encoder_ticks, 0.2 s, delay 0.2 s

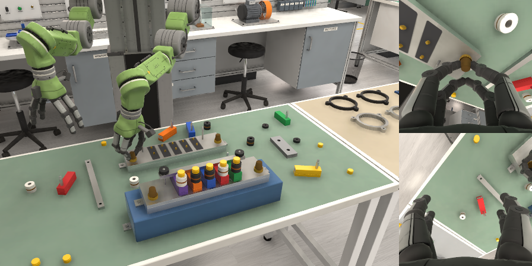R joints 11 -26 80 55 54 -140 -15, 460 -275 164, 0 0 -100, 53 85 0, 126, tips 18 -74 147, 18 74 147, -18 74 147, -18 -74 147. L joints -27 18 32 43 52 -118 -157, 498 -74 57, -15 -16 -98, 72 -69 0, 13, tips 18 14 147, 18 -15 147, -18 -5 145, -18 5 145. Torso joints 783. Base. Camera 1433 -18 680, -84 16 -52, 19 98 0
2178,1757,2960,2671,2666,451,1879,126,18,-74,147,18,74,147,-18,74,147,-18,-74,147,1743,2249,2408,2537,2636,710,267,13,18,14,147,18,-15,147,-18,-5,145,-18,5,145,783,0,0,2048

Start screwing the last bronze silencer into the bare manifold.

2177,1758,2960,2670,2666,451,1880,126,18,-74,147,18,74,147,-18,74,147,-18,-74,147,1743,2265,2393,2529,2639,696,201,0,18,4,143,18,-1,142,-18,6,140,-18,-6,140,783,0,0,2048
